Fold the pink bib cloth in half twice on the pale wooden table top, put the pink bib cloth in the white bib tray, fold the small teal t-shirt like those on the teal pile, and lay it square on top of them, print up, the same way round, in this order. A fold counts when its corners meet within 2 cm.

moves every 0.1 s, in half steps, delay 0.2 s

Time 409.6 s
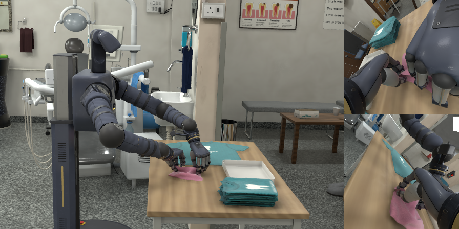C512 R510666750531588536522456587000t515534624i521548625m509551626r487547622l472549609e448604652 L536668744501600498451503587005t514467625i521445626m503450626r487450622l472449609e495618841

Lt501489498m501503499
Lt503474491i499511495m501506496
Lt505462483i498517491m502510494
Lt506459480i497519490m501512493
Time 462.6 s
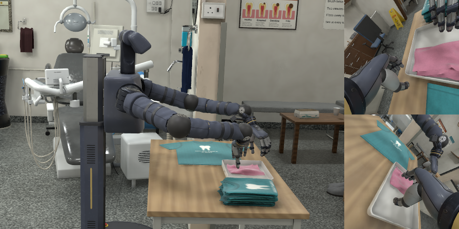C512 R579651732509598517499483599078t515512625i521603625m504605625r488606622l473585609e511596663 L612654780504600494440507579058t515489626i522415627m504418626r488431618l473426609e531607846

Li502488497m502484498r502515462l504522456
Lm501492499r501503481l501505470
Ll500499490
Lm500499500r500500498l500500498
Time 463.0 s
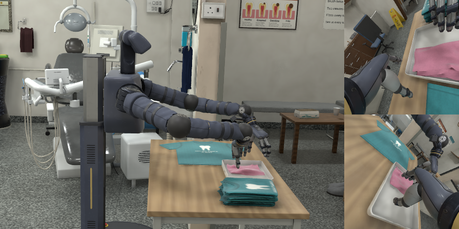C512 R579651732509598517499483599078t515512625i521603625m504605625r488606622l473585609e511596663 L612654780505600494440507579096t515511623i524397625m506394625r490460571l479462563e531607846

Li500496499r500500498l500500498
Lr500500498l500500498
Lr500500498
Lr500500498
hold
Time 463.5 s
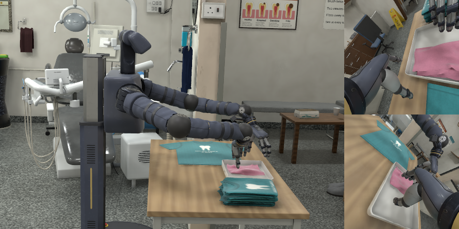C512 R579651732509598517499483599078t515512625i521603625m504605625r488606622l473585609e511596663 L612654780504600494440507579096t515512623i524395624m506394625r490460568l479461560e531607846

hold
Lr500499499
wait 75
L498500495503496499500t500487502i500510501m500508500
L494500489503492497500t500482502i500514501m500512500
L488500482507490494500i500513500m500512500
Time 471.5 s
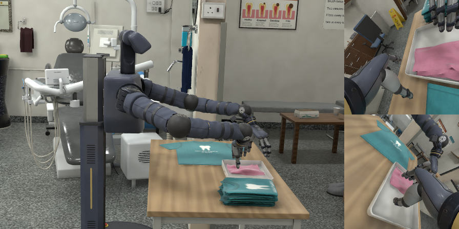C512 R579651732509598517499483599078t515512625i521603625m504605625r488606622l473585609e511596663 L612654779505600495439507579096t515510623i524397625m506395625r490460566l479461560e531607846

L482504480509486493500t500488500i500511500m500512500
L480506475510484491500t500489500i500512500m500512500
L481508473510482491500t500488500i500513500m500512500
L483512472512480492500t500495500i500510500m500512500
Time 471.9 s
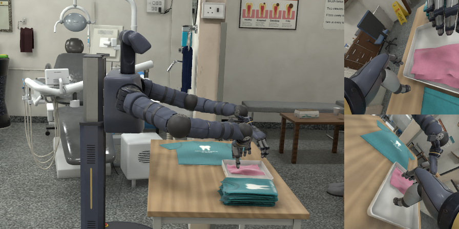C512 R579651732509598517499483599078t515512625i521603625m504605625r488606622l473585609e511596663 L609655775510599502431506572063t515491625i524414625m506411625r490460566l479461560e531607848

L485514474512480492500t500497500i500505500m500505500e504494480
L486516477510484491500t500498500m500505500
L490518481507486494500t501493499i500504499m500503499r500500499l500499499
L493516486503490497500t500498500i500501500m500502500r499500500
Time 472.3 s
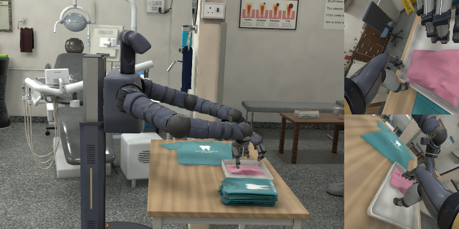C512 R579652732509598517499483599078t515512625i521603625m504605625r488606622l473585609e511596663 L606658770516598512422505562047t515484625i524424625m506421625r490460566l479461560e532606844

L497512492503494497500t501492499i500504500m500504500r500500499
Lt500502500i500498500m500500501r500500501
Li500498500r501500500
hold
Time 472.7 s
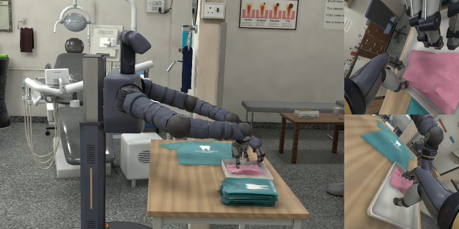C512 R579651732509598517499483599078t515512625i521603625m504605625r488606622l473585609e511596663 L605660768517597515419505558037t515478624i524427625m506425625r490460566l479461559e532608841

hold
Lr499500500
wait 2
L498504499
L498506499
L498510499
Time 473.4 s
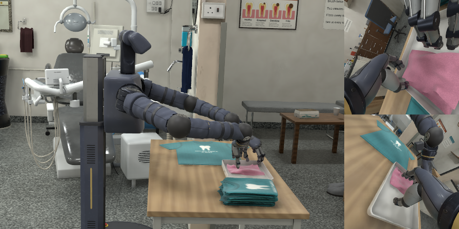C512 R579651732509598517499483599078t515512625i521603625m504605625r488606622l473585609e511596663 L605661768517597515419505558043t515482624i524424625m506424626r490460566l479460559e531608841

L497512501
L496514500
L497516501
L500516500
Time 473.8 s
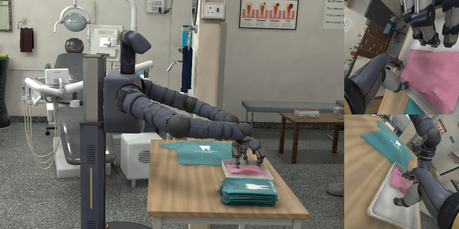C512 R579651732509598517499483599078t515512625i521603625m504605625r488606622l473585609e511596663 L604663768517597515419505558043t515482624i524424625m506424626r490460566l479460559e531609841

L500516500
L500514500
L500514500
L500510500
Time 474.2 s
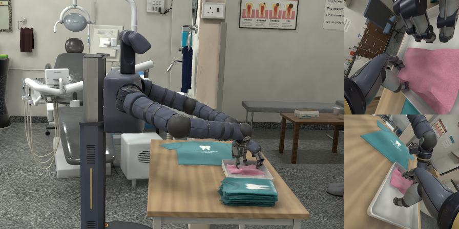C512 R579651732509598517499483599078t515512625i521603625m504605625r488606622l473585609e511596663 L604667768517597515419505558043t515482624i524424625m506424626r490460566l479460559e530611840

L499510502
hold
hold
L501508503t501495500i500505500m500506499
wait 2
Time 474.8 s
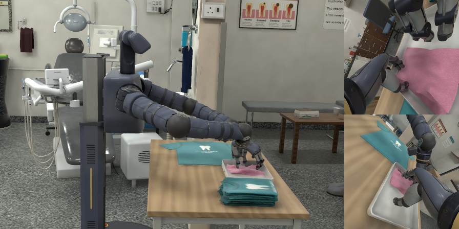C512 R579651732509598517499483599078t515512625i521603625m504605625r488606622l473585609e511596663 L604667768517597515419505558043t514482624i524424625m506424626r490460566l479460559e530611840

Li500505500m500505500
Lt502497500
Lt502497500i500505500m500504500
Lt501496500i500505500m500504500
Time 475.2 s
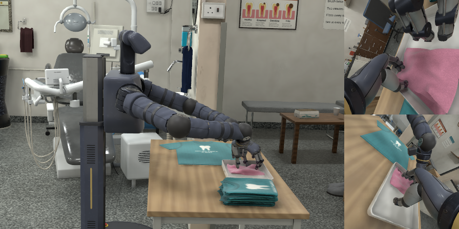C512 R579651732509598517499483599078t515512625i521603625m504605625r488606622l473585609e511596663 L604667768517597515419505558034t514479624i524429625m506431625r490460566l479460559e530611840

Li500505500m500504500
Lt501496500i500505500m500504500
Lt501496500i500505500m500504500
Li500505500m500504500
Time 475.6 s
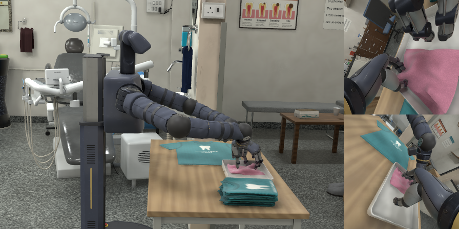C512 R579651732509598517499483599078t515512625i521603625m504605625r488606622l473585609e511596663 L605667768517597515419505558026t514476624i524434625m506436625r490460566l479460559e530611840

Lt501496500i500506500m500504500
Lt501496500i500506499m500505500
Lt501496500i500506499m500505500
Lt501496500i500505500m500505500
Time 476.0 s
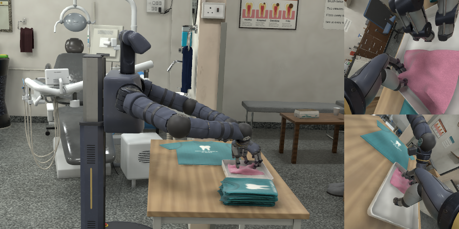C512 R579651732509598517499483599078t515512625i521603625m504605625r488606622l473585609e511596663 L605667767518597515419506558018t514473624i524440626m506441625r490460566l479460559e530611840

Lt501495500i500504500m500505500
Lt501495500i500504500m500505500
L499508502t501495500i500505500m500505500
Lt501494500i500505500m500506500
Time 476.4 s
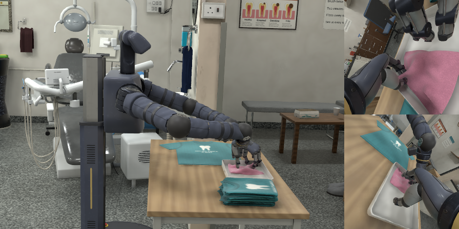C512 R579651732509598517499483599078t515512625i521603625m504605625r488606622l473585609e511596663 L605667768518597515419506558009t514470624i524445625m506446626r490460566l479460559e530611840

Lt501493500i500506499m500506499
Lt501495499i499503499m500504498
Lt502479493i497510496m498511494r500500498l500500499
Lt504466486i495516493m497517490r500500497l500500497
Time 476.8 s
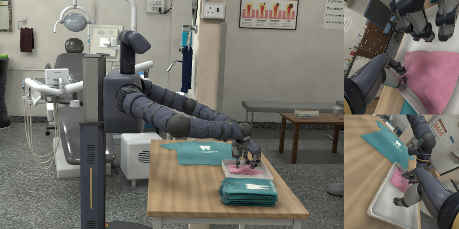C512 R579651732509598517499483599078t515512625i521603625m504605625r488606622l473585609e511596663 L605667768518597515419506558005t515469626i524449626m507449627r490460566l479460559e530611840

Lt505460481i494520491m497521488l501500497
Lm498520488r500500497
Li495520490r500500497l501499498
Lt505460480m497520487l501499498
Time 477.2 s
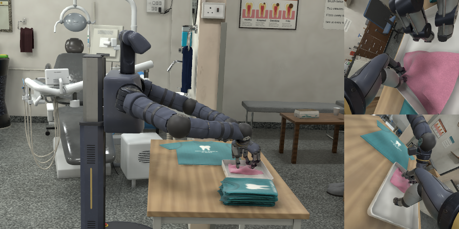C512 R579651732509598517499483599078t515512625i521603625m504605625r488606622l473585609e511596663 L604667767518597515419506558001t514467625i523450626m507451627r490460563l479460556e530611840

Lr500500497l500500498
Ll500500498
L499508502r500499497l500500498
L497502501l500499498
L498496499r500499498l500499498
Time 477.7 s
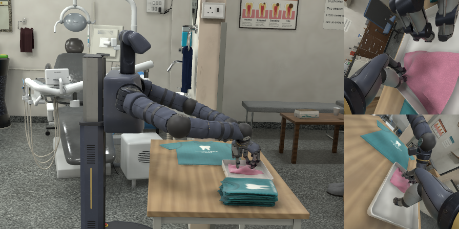C512 R579651732509598517499483599078t515512625i521603625m504605625r488606622l473585609e511596663 L605667767518597515419506558001t515467625i525451625m506451627r490460559l479460553e530611840

L499492497r500499498
L498488495l500499499
L497488492r500499499
L499490493r500498499
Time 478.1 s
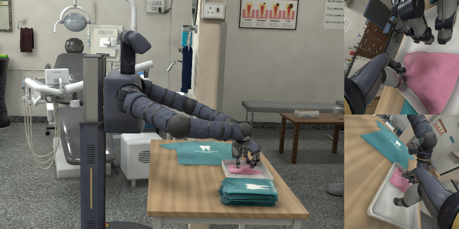C512 R579651732509598517499483599078t515512625i521603625m504605625r488606622l473585609e511596663 L604665767517597515419505558001t515467625i525451625m506451627r490459557l478458551e531610840

L500494496
hold
hold
L500498500t505460481
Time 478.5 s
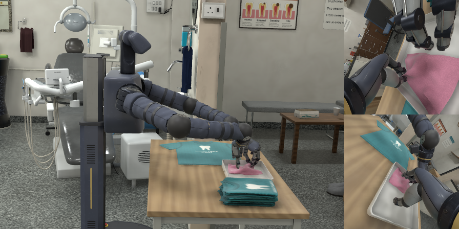C512 R579651732509598517499483599078t515512625i521603625m504605625r488606622l473585609e511596663 L604664766517597515419505558001t515467625i525451625m506451627r490457556l478458551e531610839

L500496500t504467485i495513494m498514490r500501501l501501501
Lt502486495i499497499m500497497r499500503l501502503
Lt500506499i500482501m500485499r500501506l500501505
Lt500512500i499479500m499480499r500502506l501502507
Lt500516500i498481499m499481499r500501504l500501505
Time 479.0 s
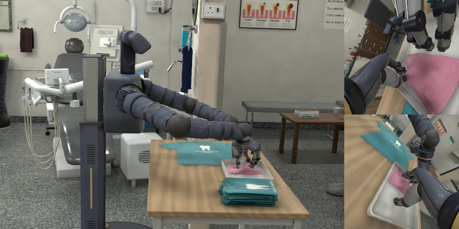C512 R579651732509598517499483599078t515512625i521603625m504605625r488606622l473585609e511596663 L604664766517597515419505558004t515464624i525445626m507445625r490458559l478460554e531610839

Lt500510500i499491499m500490499l501501503
Lt500503500i500498500m500497500r500500502l500500502
Lt500499500r500500502
Lm500501500r500500502
